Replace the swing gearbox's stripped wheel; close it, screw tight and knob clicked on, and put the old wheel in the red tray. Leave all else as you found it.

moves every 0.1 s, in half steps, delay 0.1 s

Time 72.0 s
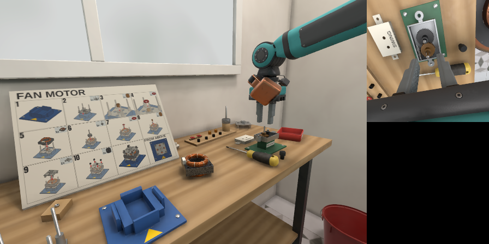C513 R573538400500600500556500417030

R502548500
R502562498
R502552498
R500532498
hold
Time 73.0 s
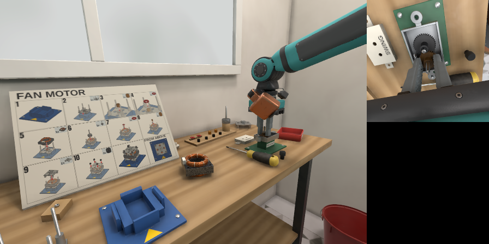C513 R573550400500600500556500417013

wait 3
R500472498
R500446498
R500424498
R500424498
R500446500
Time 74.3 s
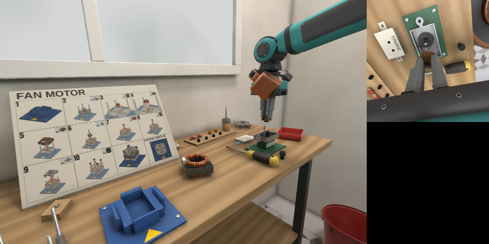C513 R577533402500600500548500412013

R600496566500582498500
R604498568502584498500
R606498569502584498500
R606500569502584498500
R602506568500582498500
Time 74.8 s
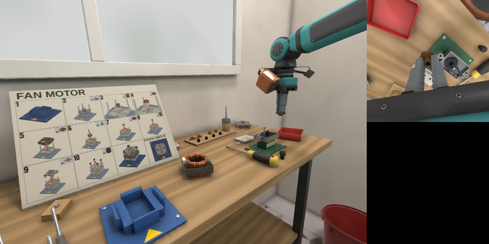C513 R599531417499600500488499401013

R594514564500576498500
R573530547500558498500
R548538529502538496500
R523530513502518496500
hold
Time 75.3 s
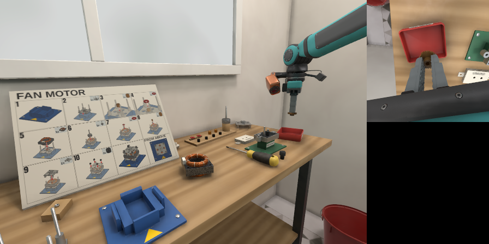C513 R618536430499600499439499420013

R502502500
hold
hold
R498526500
R496556500
R496584500
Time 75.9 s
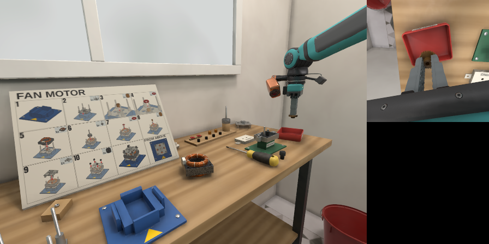C513 R619539430500600500437500422013

R498592500
R498580498
R500560498
R500534498
hold
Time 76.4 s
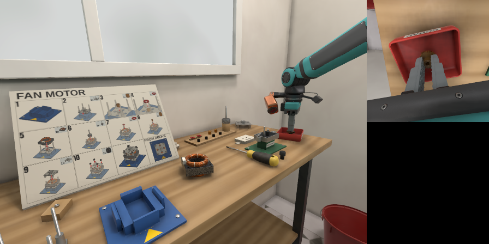C513 R618558431501600500437500422013

hold
hold
R500498498500502500517
hold
hold
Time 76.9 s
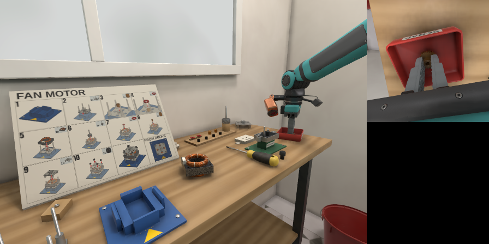C513 R618560431500600500437500422023

hold
R500482498
R498452498
R490422495500506500500
R474400492498516498500
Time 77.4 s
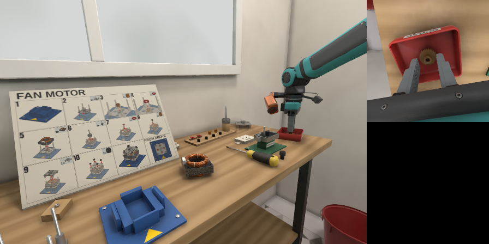C513 R618555431500600500437500423030

R447406487494534496500
R415428481492556494500
R391460475489572491500
R377482473487580491500
R374494470484582495500
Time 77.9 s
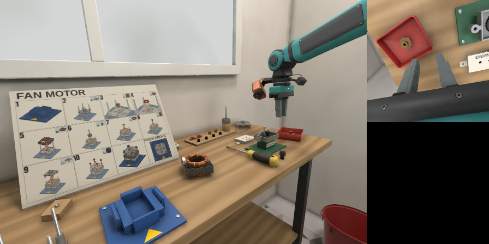C513 R602539427504600494413500452030

R372498470482584497500
R372500468482584499500
R370500470482584501500
R368500470484584503500
R367498472484584507500
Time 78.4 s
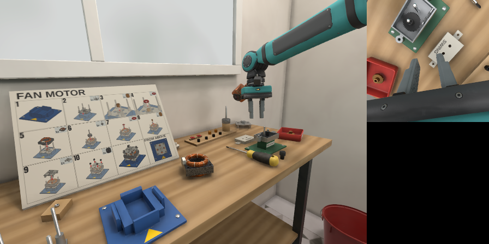C513 R572539421497598480401501516030

R365498474483584509500
R365498474485584511500
R365498476487584513500
R365496478489584515500
R365496480489584515500
